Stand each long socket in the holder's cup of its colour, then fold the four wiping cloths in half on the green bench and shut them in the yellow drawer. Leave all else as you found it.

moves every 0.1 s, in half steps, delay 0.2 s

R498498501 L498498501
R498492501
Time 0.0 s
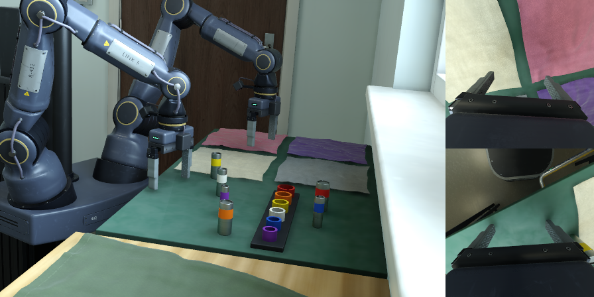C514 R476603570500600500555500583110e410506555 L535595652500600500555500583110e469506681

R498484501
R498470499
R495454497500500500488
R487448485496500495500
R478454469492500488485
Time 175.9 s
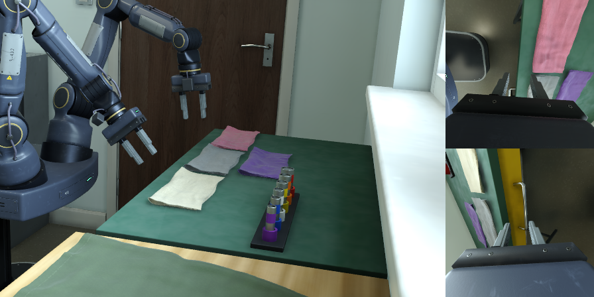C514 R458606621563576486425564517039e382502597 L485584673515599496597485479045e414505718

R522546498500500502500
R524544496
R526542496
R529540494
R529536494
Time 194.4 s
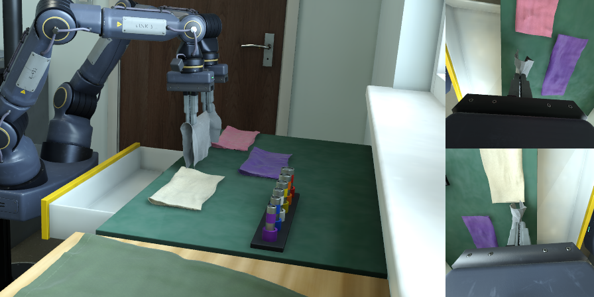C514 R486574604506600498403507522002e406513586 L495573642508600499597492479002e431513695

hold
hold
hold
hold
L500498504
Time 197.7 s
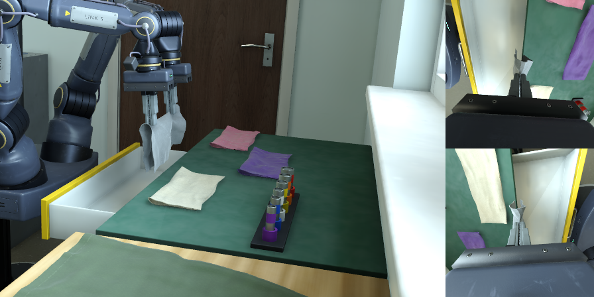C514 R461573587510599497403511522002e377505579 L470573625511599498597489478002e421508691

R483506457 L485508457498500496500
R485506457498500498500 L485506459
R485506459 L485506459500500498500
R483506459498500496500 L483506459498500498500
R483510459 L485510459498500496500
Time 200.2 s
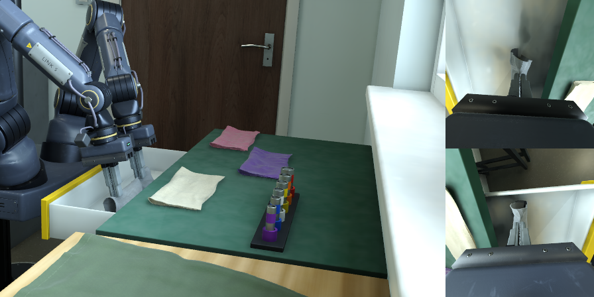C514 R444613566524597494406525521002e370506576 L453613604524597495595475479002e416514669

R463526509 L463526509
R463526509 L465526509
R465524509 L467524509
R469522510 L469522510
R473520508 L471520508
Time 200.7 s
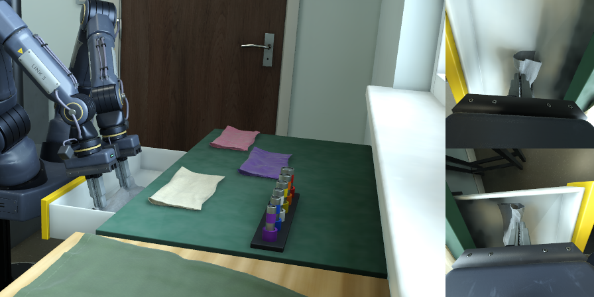C514 R435621568524597495406525521002e368506576 L444621606524597495595475479002e412514667

R475516506 L475518506
R477514506 L479514506
R484510505 L481512507
R486508505 L484510505
R488506503 L488506503
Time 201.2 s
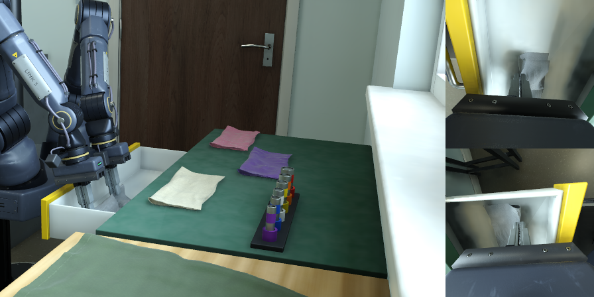C514 R428626569524597495405525521002e368506576 L437626607524597495595475479002e409514664

R492504503 L492504503
hold
R498500502
hold
hold
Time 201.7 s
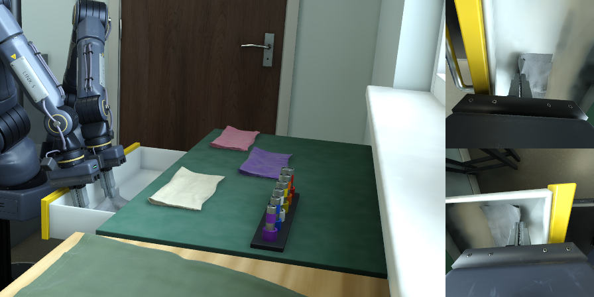C514 R426627570524597494405525521002e368506576 L435627608524597495595475479002e408514664

hold
hold
R500498502
hold
R500498504
hold
R500498502
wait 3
R498498502500500500518 L500500502500500500518
hold
R500498502 L498498502
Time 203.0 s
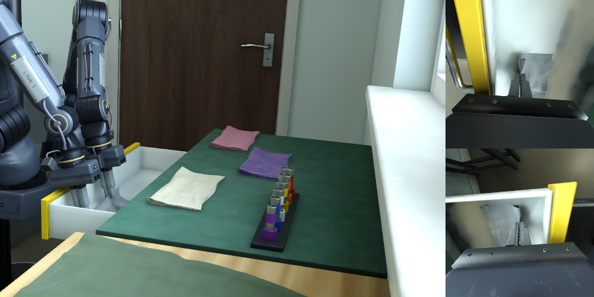C514 R426627570524597495405525521002e368506576 L435628608524597495595475479002e408514664

hold
hold
hold
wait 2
R498492502 L500494502
R498486502 L498486502
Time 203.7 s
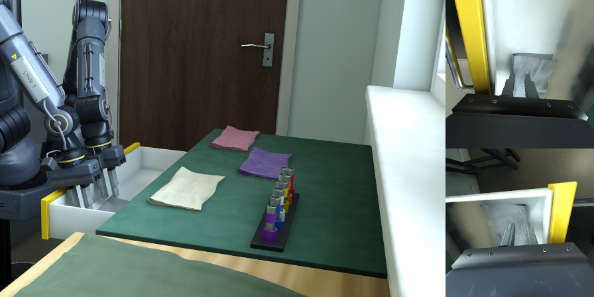C514 R427627570524597495405525521020e368506576 L435627608524597495595475479020e408514664

R496476502500500502500 L498476502500500502500
R496470500500500504500 L496470502500500504500
R496462500500500504500 L498460504500500504500
R500454500502500506503 L500454504502500504503
R506444496502500506500 L508446499502500506500
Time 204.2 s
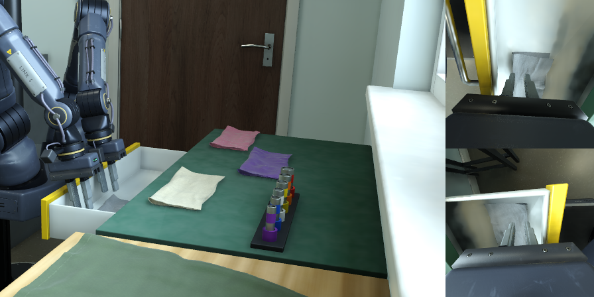C514 R426621570522597495405523521020e362505578 L435621608522597495595477479020e409512668

R514442495502500506507 L516442495502500506506
R523442492502500506500 L525442492500500506500
R529444488502500506510 L527444490502500506510
R533442489502500506500 L533442489502500506500
R531446490502500504503 L531446488502500504503
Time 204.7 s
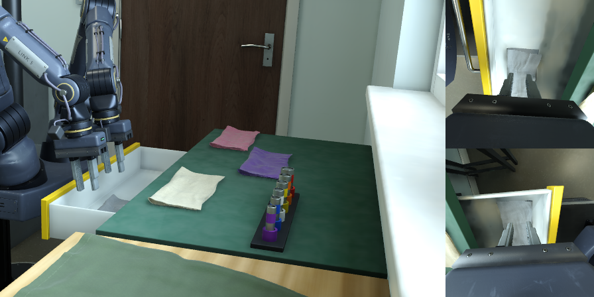C514 R431606567516599496404517522030e357504580 L439606606517599496596483479030e413510674

R533450487500500504500 L533450487500500504500
R535454483500500506500 L537454485500500506500
R544464481 L544464481502500504500
R548474480502500502500 L548476478502500504500
R552484476502500502500 L550486474
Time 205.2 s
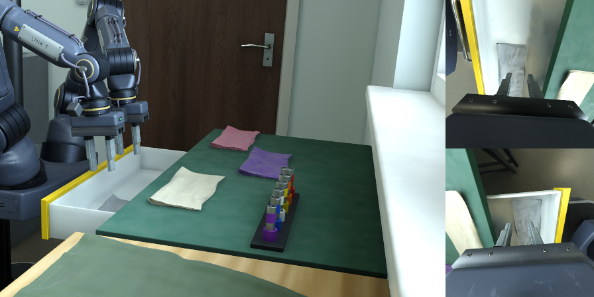C514 R441594563512599497403512522033e363504578 L449594602512599497597488478033e418512674

R554492472500500504500 L554492474500500502500
R556494472 L556494472500500502500
R556494472500500502500 L558494473500500502500
R556494472500500502500 L556494472500500502500
R556494472500500502500 L556494472500500502500
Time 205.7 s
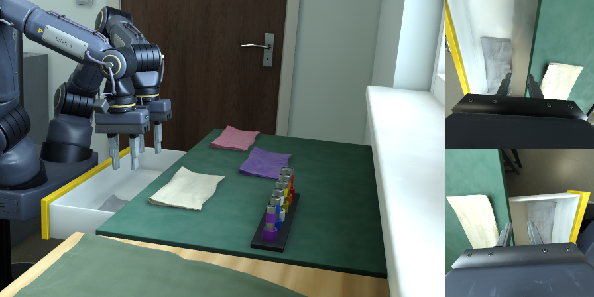C514 R455592556509600498403509522033e378508574 L464592594509600498597491478033e426521665

R556494472500500502500 L556494472500500502500
R554496474500500502500 L554498474500500502500
R542508481500500502500 L542510481500500502500
R525518488500500502500 L525520488500500502500
R510526495500500502500 L510524497500500502500
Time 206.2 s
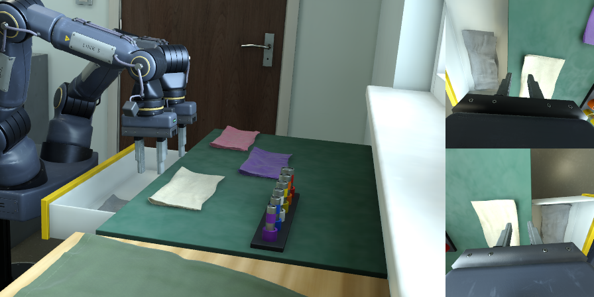C514 R470592549506600498403506522033e392514570 L478592587506600498597494478033e433536655

R502528500500500502500 L502526500500500502500
R498522502500500502500 L498522502
R498514502 L498516502
R498506502
hold
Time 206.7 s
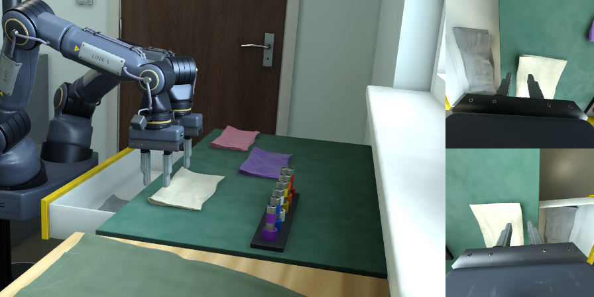C514 R471598548504600499402504522033e396516569 L480598586504600499597495478033e435540653

hold
R498498502 L498500502
R498508502 L498508502
R500516502 L498516502
R500520504 L500520504502498502500
R500518504 L500518504
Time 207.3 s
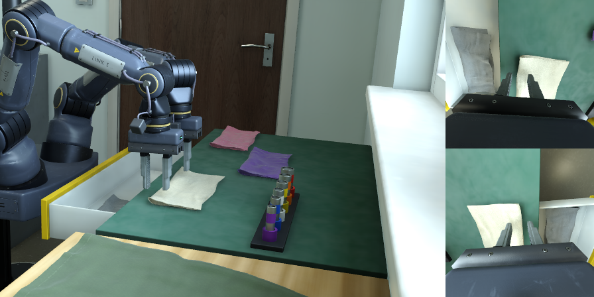C514 R471600548504600499402504522033e397516569 L480600586505600499597495478033e435540653

R498518502 L500514502
R498514502502500500500 L498510502
R500510502 L498506504
R500508502 L498502504
R500506502 L500504502
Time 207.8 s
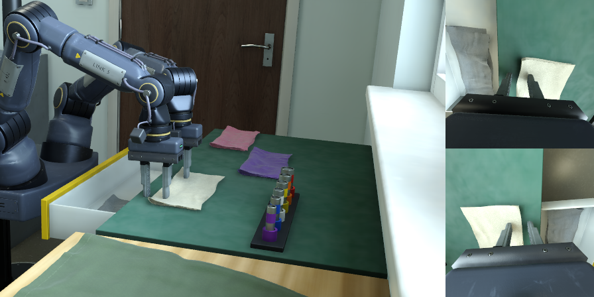C514 R471604548504600499402504522034e398517568 L480604586504600499598496479034e436541653

R500504502
R498502502
R498502502500500500496 L498502502500500500496
hold
R500502502500500500492 L500502502500500500492
R500500502
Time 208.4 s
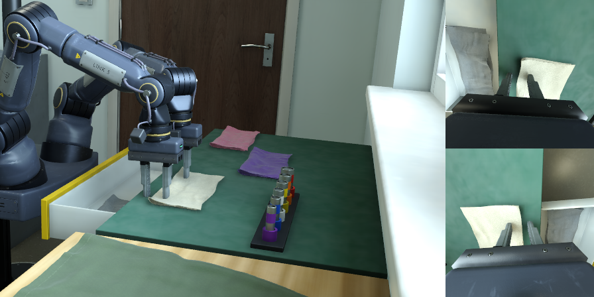C514 R471604548504600499402504521033e398517568 L480604586504600499598496479033e435541653

hold
hold
R496502502500500502495 L498502502500500502495
R498502502
R498502502500500502495 L498504502500500500495
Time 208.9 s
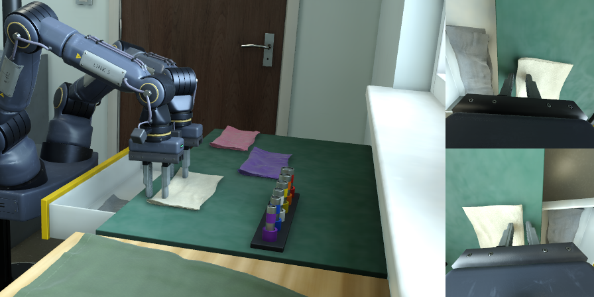C514 R471604548505600499402505521021e398517568 L480604586504600499598496479021e436541653

R500502502 L500504502
L500502502
R502502502 L500502500
R502502502500500500491 L502502500500500502491
R502502502500500500491 L502504500500502502492
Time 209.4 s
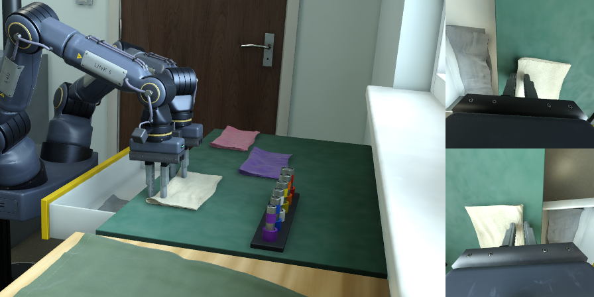C514 R472604548504600499402504522017e399518568 L480604586504600499598496479017e436542653

R502502500500500500495 L504504502502500500495
R504502500500500500495 L504504502500500498495
R504502500 L504504500500500498495
R506502500 L506502500500500500500
L506502500
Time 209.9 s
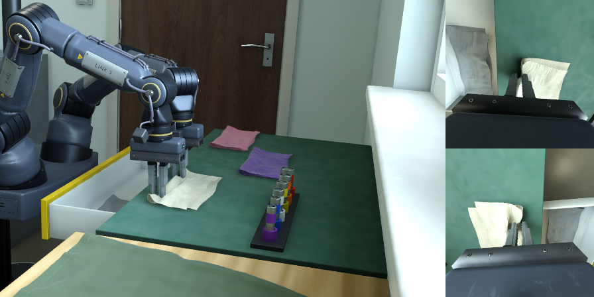C514 R472604548504600500402504521008e399518568 L480604586504600499598496478011e436543652

hold
R502500500
hold
hold
R500502502
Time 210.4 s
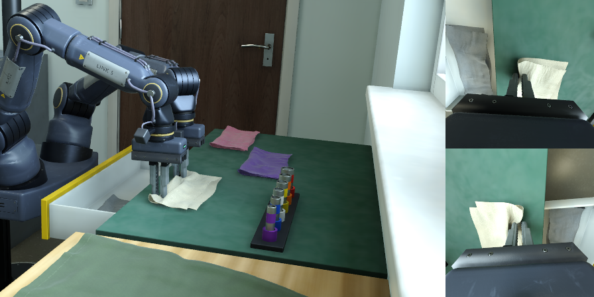C514 R473604548504600500402504521008e400519568 L481604586503600499598497479008e436544652

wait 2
R500498500 L502500502
R500494502 L502496502
R500488502 L500490504
R498482502498500498500 L498482504500500498500
R496476500 L498476504
R496472502 L498474502500500498500
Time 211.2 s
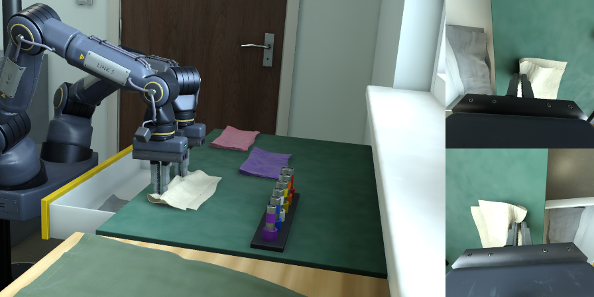C514 R473602548504600500402504521004e399518568 L482602586504600499598496479006e436544652

R498468504 L498470504
R498468504498502498500 L496470506498500498500
R498470504 L498470506
R496470506498500498500 L498470506500500498500
R498472506 L496472506500500496500
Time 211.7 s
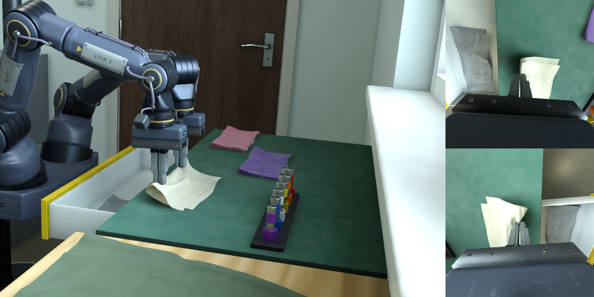C514 R473595548505600499403506522002e396516570 L481595586505600499598495479002e435541652

R497472508498500498500 L495472508
R497470510498500496500 L497472510498500496500
R497470510 L497472510
R495472508500500498500 L495472510500500496500
R497472508500500496500 L497472510
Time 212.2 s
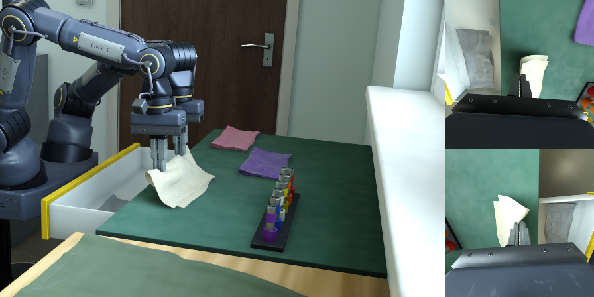C514 R472588550508600497403508522002e393513571 L481588587508600498597492479002e433537654

R497470508 L497472510500500498500
R495470508498500498500 L497472510498500498500
R495472508498500498500 L497470510498500496500
R497472510498500496500 L495470510
R497470508498500496500 L495472508500500496500
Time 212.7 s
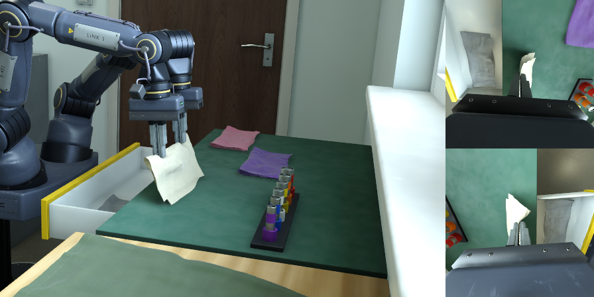C514 R472581551510599497403510522002e390511573 L480581589510599498597489479002e431534656

R497472508 L497474510
R497474508500500498500 L495476510500500498500
R497478508 L497480508498500498500
R498484506498500498500 L498484506
R498490504498500498500 L500490506500500498500
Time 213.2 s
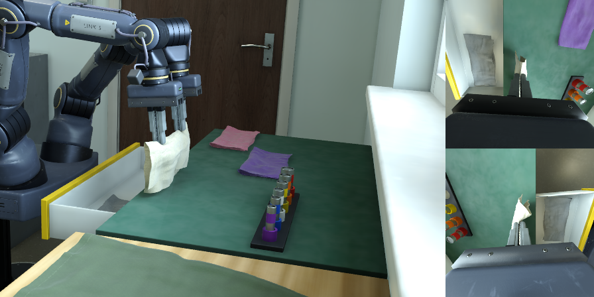C514 R471574553513599497403513522002e387510574 L480574591513599498597487479002e430531657

L500494504
hold
hold
hold
hold
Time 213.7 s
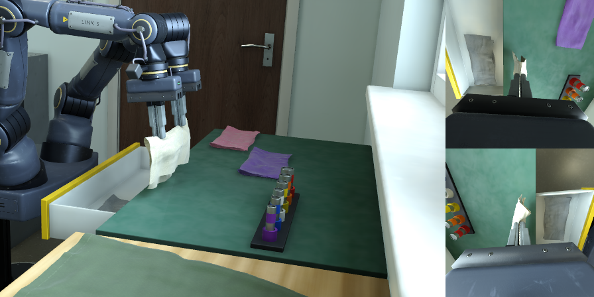C514 R471572553514599496403514522002e387510574 L480573591514599497597486479002e430531657

hold
L498498504
hold
hold
hold
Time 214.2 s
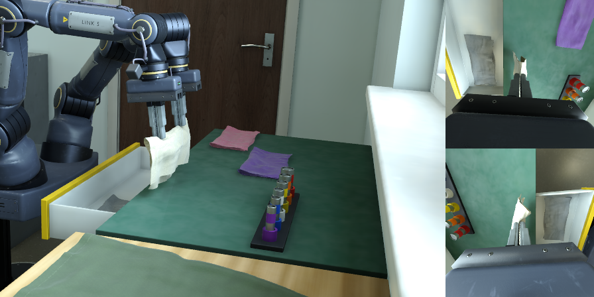C514 R471573553514599496403514522002e387510574 L480573591514599497597486479002e430531657

hold
hold
R496496504 L496500506
R494498506 L493500507
R489498509 L489498509
R485498511 L485498511
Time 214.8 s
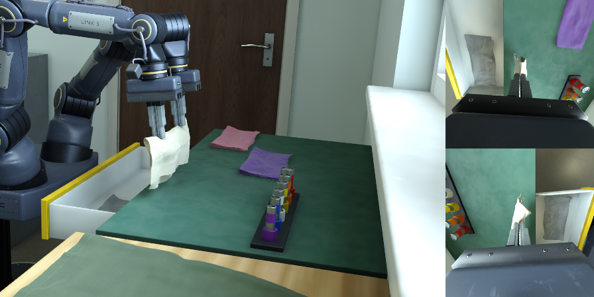C514 R471572554514599496403514522002e386510574 L479573592514599497597486479002e429530658

R481496513500500498500 L481498513
R479498514 L477498514
R475498516 L472498518498502498500
R470498520 L468498520
R466498523 L466498521
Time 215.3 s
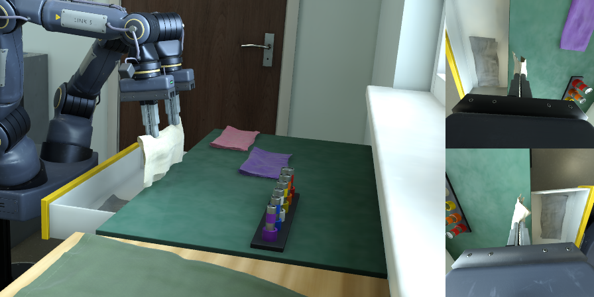C514 R466573557514599497404515522002e381508575 L474573595514599497597485478002e426523664

R466500523500500498500 L466500521
R468504522 L468504520500500498500
R470508520 L471510518
R479516514 L477518514
R483526513 L481526513
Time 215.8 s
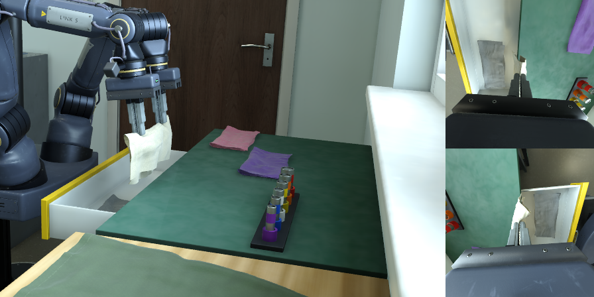C514 R458574562515599497404516522002e372505577 L466574599516599496596484478002e421515672

R487534507 L487532509500500502500
R488536505 L489536507
R492536505 L492538505
R494538506 L494540506500500498500
R496540504498500496500 L496540504498500496500
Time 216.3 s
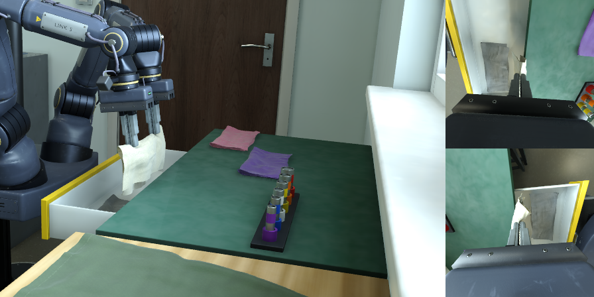C514 R454583564515599497404516522002e370505577 L463583601515599496596485478002e421514674

R498538502498500494500 L498538502498500494500
R498538502498500494500 L498538502498500494500
R498538502498500494500 L498538502498500494500
R498538502498500494500 L498538502498500494500
R496538502499500492500 L496538502498500494500
